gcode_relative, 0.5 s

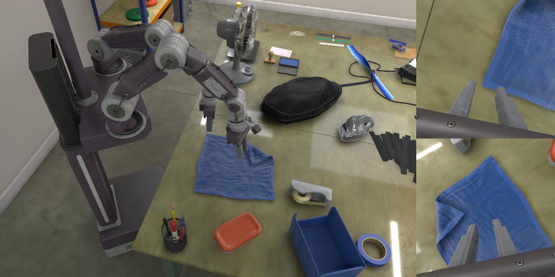R 452 -386 167, 16 -6 -98, -75 -66 -9, 27. L 419 -123 70, 0 0 -100, -43 -90 0, 35. Camera 37 -1101 1137, 24 63 -74, 94 -35 1

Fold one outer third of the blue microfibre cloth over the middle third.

T1 G91 G1 X77.8 Y42.4 Z-63.1 A2.8 B6.9 C-15.4 S27.2
T2 G91 G1 X1.5 Y-6.6 Z-22.6 A-0.4 B0.3 C-3.7 S35.2
